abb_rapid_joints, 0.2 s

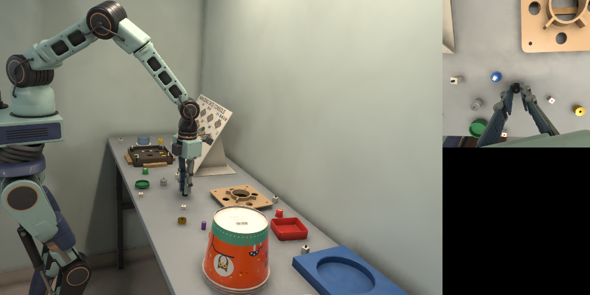R joints 59 56 22 91 -29 39 -26, 426 -369 35, 0 1 -100, 7 -100 -1, 19. Torso joints 416. Base. Camera -146 -1307 543, 58 76 -31, 81 -59 7
MoveAbsJ [59.0,55.8,22.4,90.8,-28.9,39.4,-26.5], vmax, fine, tool0;
g_MoveTo 18.9;
Set_torso [416.1];
Set_base [0.0,0.0,0.0];

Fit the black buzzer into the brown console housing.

MoveAbsJ [59.5,52.1,24.4,93.2,-28.8,41.2,-25.6], vmax, fine, tool0;
g_MoveTo 14.2;
